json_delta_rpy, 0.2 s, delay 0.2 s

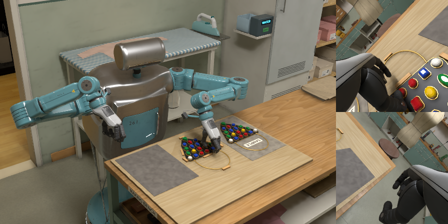R 451 -288 1025, 0 0 -100, 98 19 0, 21, tips 17 21 107, 17 72 108, 6 44 74. L 509 146 854, -1 0 -100, -100 2 1, 25, tips 19 -18 109, 17 -72 108, 6 -43 74. Base. Camera 1648 -901 1842, -72 52 -46, 58 82 1

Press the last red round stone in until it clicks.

{"left": {"position": {"x": -5.7, "y": 34.6, "z": 13.4}, "rotation": {"roll": 0.1, "pitch": 0.1, "yaw": -8.4}, "grip": 0.25, "thumb": {"thumb_x": -0.6, "thumb_y": -2.5, "thumb_z": -0.6}}}
